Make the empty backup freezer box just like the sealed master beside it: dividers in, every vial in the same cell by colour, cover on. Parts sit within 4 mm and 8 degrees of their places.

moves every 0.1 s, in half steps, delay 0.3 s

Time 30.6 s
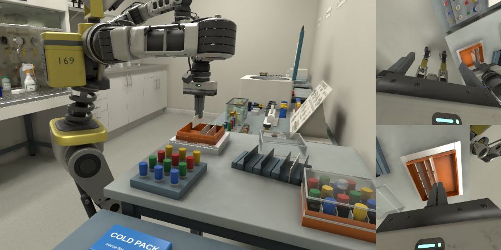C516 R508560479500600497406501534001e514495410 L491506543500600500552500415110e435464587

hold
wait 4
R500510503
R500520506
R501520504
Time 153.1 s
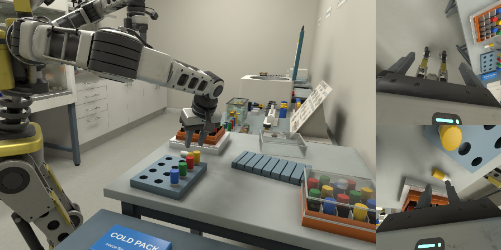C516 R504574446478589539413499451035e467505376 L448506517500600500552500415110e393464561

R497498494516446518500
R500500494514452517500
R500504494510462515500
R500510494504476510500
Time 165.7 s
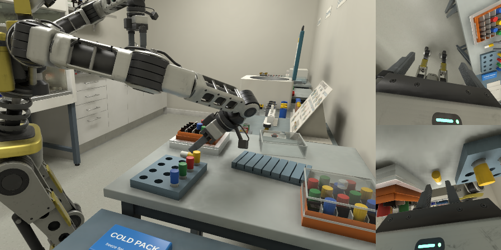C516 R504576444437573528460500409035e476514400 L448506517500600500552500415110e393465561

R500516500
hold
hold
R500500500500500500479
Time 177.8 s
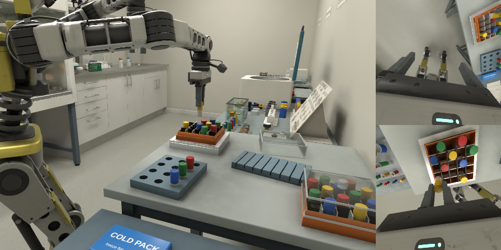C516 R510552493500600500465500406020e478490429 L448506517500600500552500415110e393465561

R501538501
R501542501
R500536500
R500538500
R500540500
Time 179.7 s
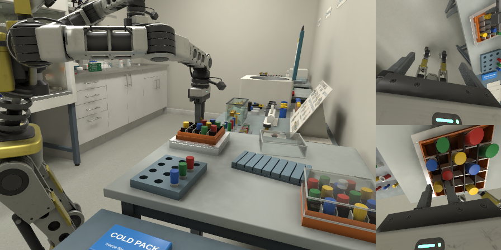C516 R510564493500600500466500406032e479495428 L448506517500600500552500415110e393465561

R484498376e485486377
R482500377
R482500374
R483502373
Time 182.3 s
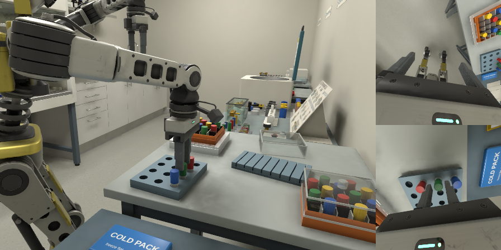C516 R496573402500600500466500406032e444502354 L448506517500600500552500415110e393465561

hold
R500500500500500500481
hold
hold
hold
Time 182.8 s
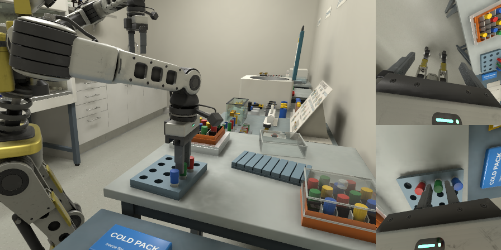C516 R496573402500600500466500406032e444502354 L448506517500600500552500415110e393465561

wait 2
R500474500500500500504
R501446501
R502420507
R500406520
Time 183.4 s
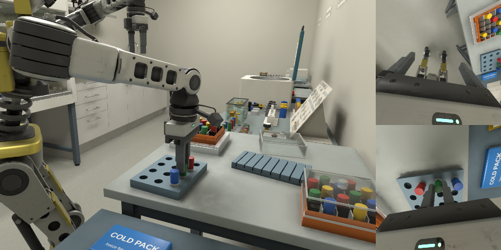C516 R496573402500600500466500406020e444502354 L448506517500600500552500415110e392465561

R505426558
R510456596
R512480614e575464564 Le499500501
R514494619
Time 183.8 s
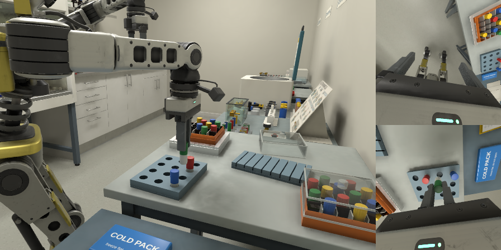C516 R497553408500600500466500406020e447500356 L448506516500600500552500415110e393465561

R514496619
R512500620
R512500620
R511502619
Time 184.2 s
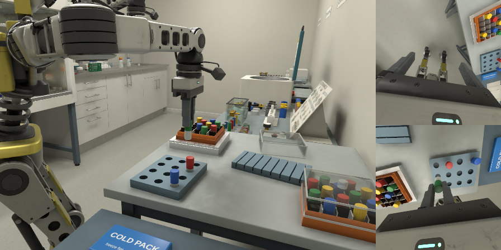C516 R500551430500600499466499406020e464493372 L448506517500600500552500415110e393465561

R511502619e539480604
R513500616
R512500603
R507504585
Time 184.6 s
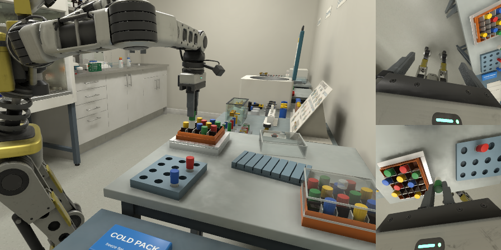C516 R503551460500600499466499406020e475489395 L448506517500600500552500415110e393465561

R505504558
R503504534
R503504514
hold
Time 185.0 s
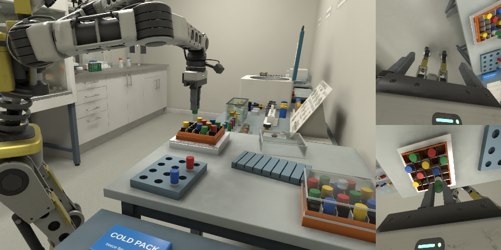C516 R505551478500600499466499406020e479488413 L448506517500600500552500415110e393465561

hold
hold
hold
R500520500
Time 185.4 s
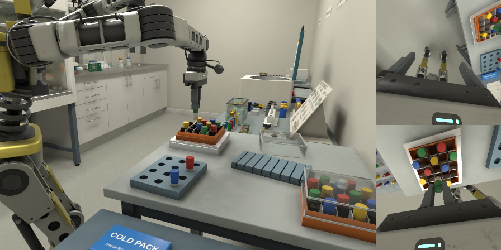C516 R506552481500600500466500406020e479489415 L448506517500600500552500415110e393465561

R500538500
R500542500
R500536500
R500538500
R500538500
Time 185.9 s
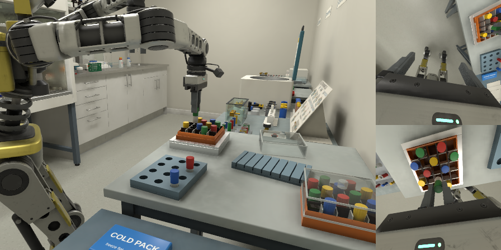C516 R506558481500600500466500406020e479492415 L448506517500600500552500415110e393465561

R500530500
R500520500
R500510500
R500504500500500500512
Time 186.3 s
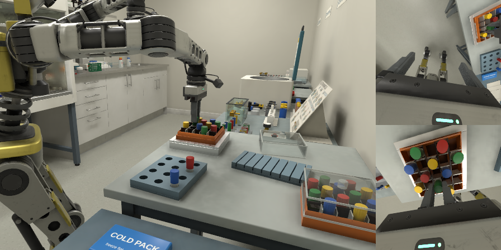C516 R506565481500600500466500406020e480495416 L448506517500600500552500415110e393465561

hold
hold
hold
hold
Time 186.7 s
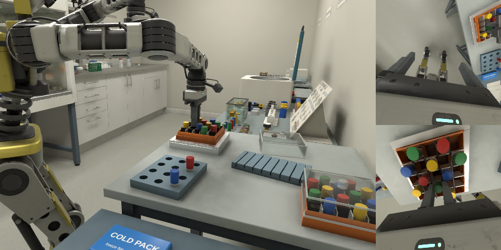C516 R506567481500600500466500406032e480496416 L448506517500600500552500415110e393465561

hold
hold
R499474496
R500448483
R497456439
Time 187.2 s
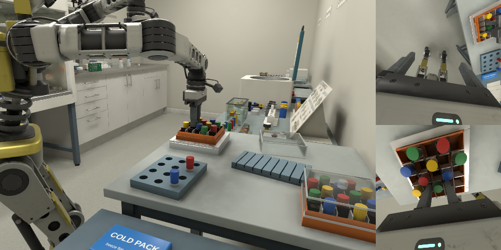C516 R506567481500600500466500406032e480496416 L448506517500600500552500415110e393465561

R495478395e484482396
R493492371
R492498370
R492500370
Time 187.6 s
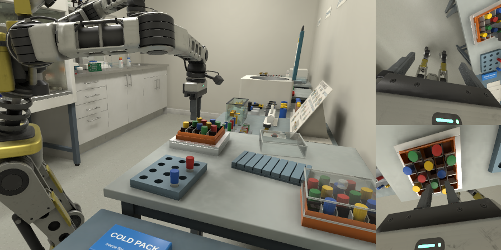C516 R505559472500600500466500406032e478492403 L448506517500600500552500415110e392465561

R493502369
R493506369
R493512374
R494520391
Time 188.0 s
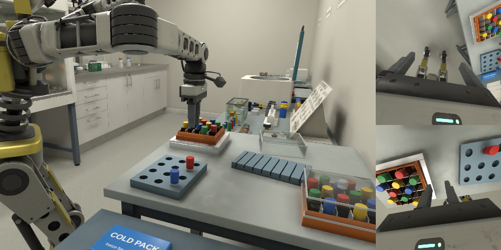C516 R503559439500600500466500406032e467494377 L448506517500600500552500415110e393465561

R493528412
R496530446
R500526475
R501516493500502500500
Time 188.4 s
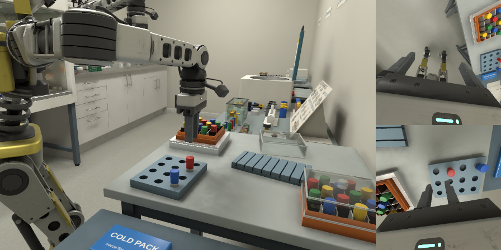C516 R501563415500600500466500406032e454499361 L448506517500600500552500415110e393465561

hold
R500500500
hold
hold
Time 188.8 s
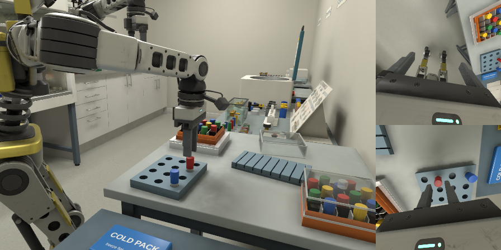C516 R501567412500600500466500406032e452500360 L448506517500600500552500415110e393465561

R500512500
R500526500
R500530500
R500524500
R500514500
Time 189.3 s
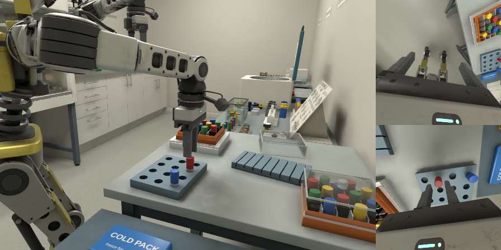C516 R501569412500600500466500406032e452500360 L448506517500600500552500415110e393465561

R500506500
hold
hold
R500500500500500500481
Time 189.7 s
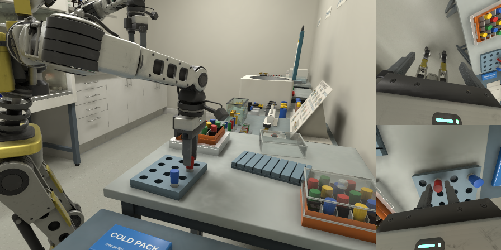C516 R501573412500600500465500406032e453500360 L448506517500600500552500415110e393465561

hold
hold
hold
hold
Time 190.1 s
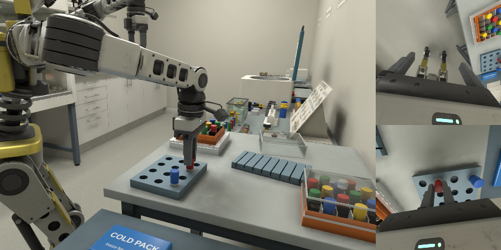C516 R501573412500600500465500406020e453500360 L448506517500600500552500415110e393465561

R500500500500500500504
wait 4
R500474500
R500444503
R500416511
R499404527
R498426565e536474535
R499458605e559464563
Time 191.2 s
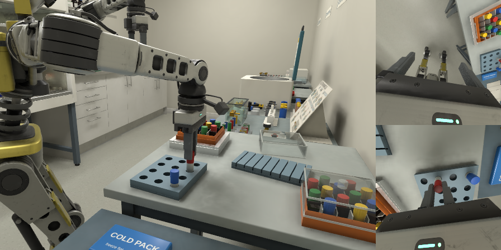C516 R501565412500600500465500406020e452500360 L448506517500600500552500415110e393465561

R501482623
R499494624
R497500625
R499502622
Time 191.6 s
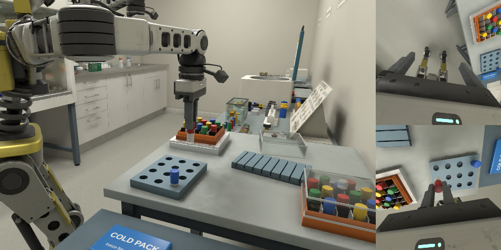C516 R501551429500600500466500406020e463493372 L448506517500600500552500415110e393466560

R499504610
R500504592
R500504564
R499506535
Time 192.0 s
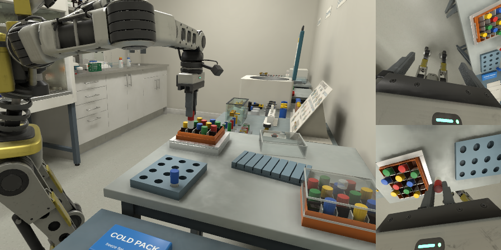C516 R501551456500600500465499406020e475489393 L448506517500600500552500415110e393465560

R500502517
R500500506
hold
hold
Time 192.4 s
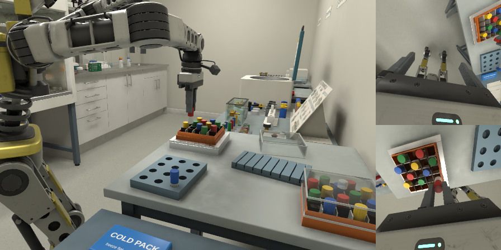C516 R501552469500600500465500406020e477489401 L448506517500600500552500415110e393465560

hold
R500520500e501500504
R499538499
R500540497
R501536499
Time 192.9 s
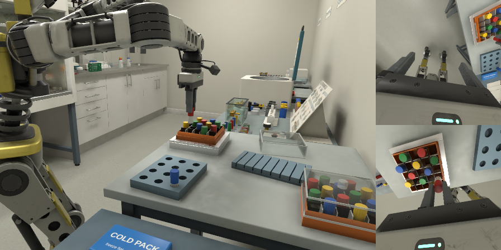C516 R501552469500600500465500406020e477489402 L448506517500600500552500415110e393465560

R500538500
R499540501
R500530500500498500500
R500520500
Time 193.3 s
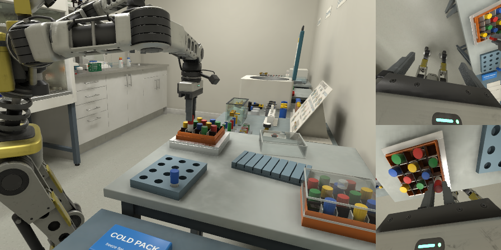C516 R501561469500600500465500406020e478493402 L448506517500600500552500415110e393465561

R500510500
R500504500500500500512
hold
hold
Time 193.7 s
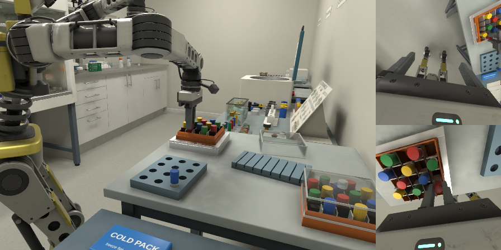C516 R501567469500600500466500406020e478495403 L448506517500600500552500415110e393465561

hold
hold
hold
R500474497
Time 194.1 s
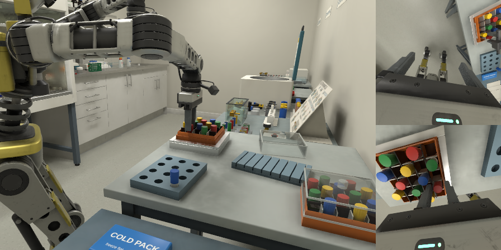C516 R501567469500600500466500406032e478495403 L448506517500600500552500415110e393465561

R500452486
R493456446
R490476404
R488490383
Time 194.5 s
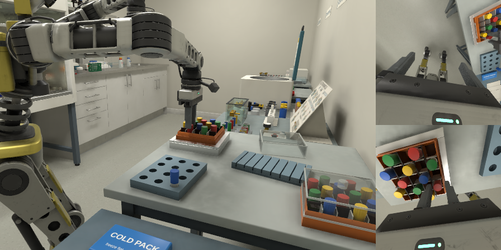C516 R501562468500600500466500406032e477493401 L448506517500600500552500415110e393465561

R486498379
R488500377
R486500376
R486500376
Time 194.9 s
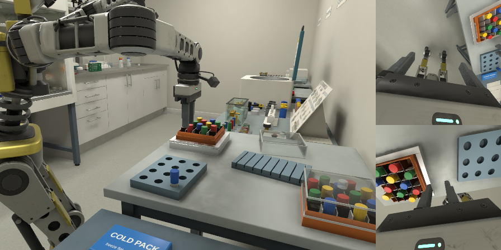C516 R498559444500600500466500406032e468494379 L448506517500600500552500415110e393465561

R488502377
R489508379
R488512383
R488522400e427528460
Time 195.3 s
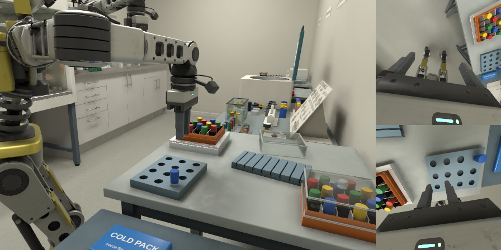C516 R495559416500600501466501406032e451500359 L448506517500600500552500415110e393465561

R491530422
R496528455
R498524479
R500514494
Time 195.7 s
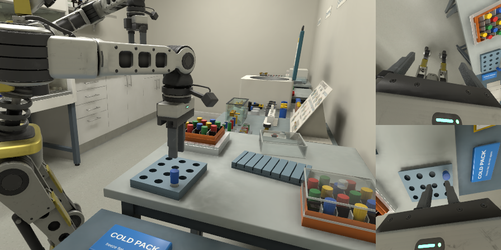C516 R492563394500600501466501406032e435505350 L448506517500600500552500415110e393465561

hold
hold
hold
hold
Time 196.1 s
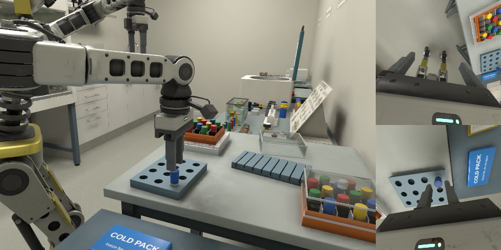C516 R492567392500600500466500406032e434505349 L448506517500600500552500415110e393465561

R500514500
R500526500
R500528500
R500524500
R500516500
hold
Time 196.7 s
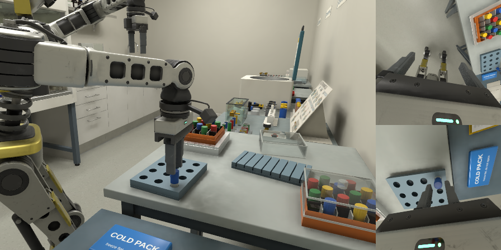C516 R492571392500600500466500406032e435505349 L448506517500600500552500415110e393465561

hold
R500500500500502500481
hold
R500500500500500500500
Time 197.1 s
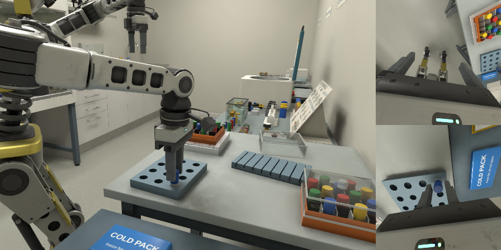C516 R492573392500600500466500406032e435505349 L448506517500600500552500415110e393465561

hold
hold
hold
R500474500500500500504
R500444503
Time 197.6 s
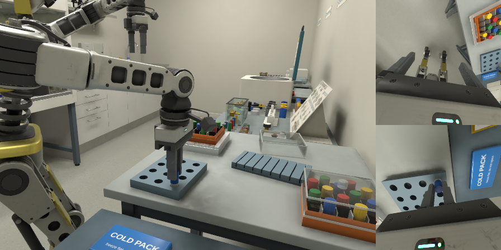C516 R492573392500600500466500406020e435505349 L448506517500600500552500415110e393465561

R502418510
R502404524
R505426564
R509458603
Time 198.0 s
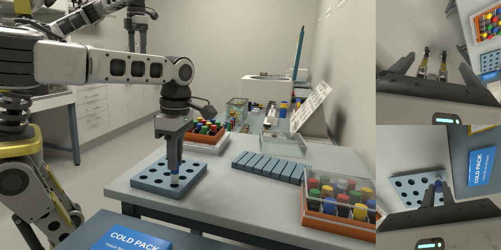C516 R492559393500600500466500406020e434505349 L448506517500600500552500415110e393465561

R511482621
R511494624
R511500624e579464573
R511500624
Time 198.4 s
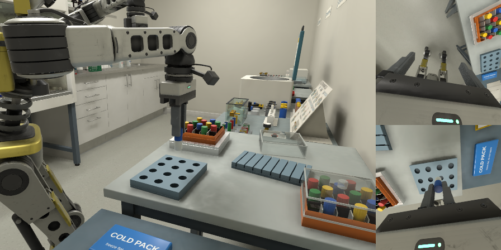C516 R494550416500600499466499406020e448500357 L448506517500600500552500415110e393465561

R512498623
R511502624
R511500624
R512500623
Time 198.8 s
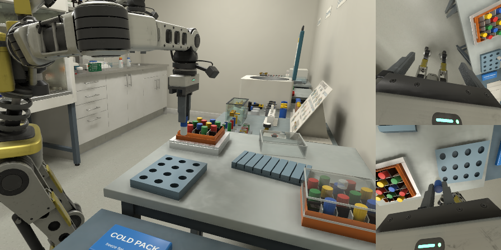C516 R497550443499600499466499406020e466492375 L448506517500600500552500415110e393465560

R512500623
R511500621e525490613
R509502609e513490602
R509504589
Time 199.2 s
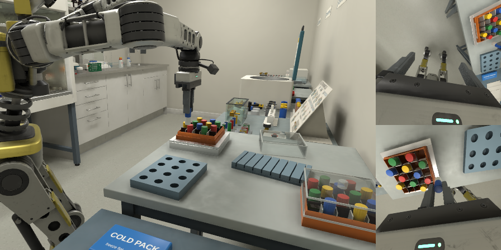C516 R500551467499600499466499406020e477490400 L448506517500600500552500415110e393465560

R507506559
R504504537
R503502517
hold
